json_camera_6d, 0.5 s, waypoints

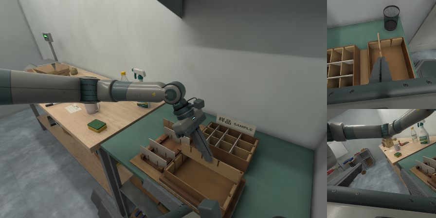R -86 184 368, -71 -22 67, 65 18 74, 128. L 159 169 570, 48 87 8, -64 42 -64, 2. Camera 573, -4 -86 -51
{"right": {"position": [-0.086, 0.184, 0.368], "rotation": [0.284, -0.959, -0.013, 0.646, 0.181, 0.741], "gripper": 0.128}, "left": {"position": [0.159, 0.169, 0.570], "rotation": [0.594, -0.255, -0.763, -0.644, 0.417, -0.641], "gripper": 0.002}}

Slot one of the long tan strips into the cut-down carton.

{"right": {"position": [-0.086, 0.184, 0.368], "rotation": [0.284, -0.959, -0.013, 0.647, 0.182, 0.741], "gripper": 0.128}, "left": {"position": [0.161, 0.208, 0.593], "rotation": [0.593, -0.254, -0.764, -0.644, 0.419, -0.640], "gripper": 0.000}}
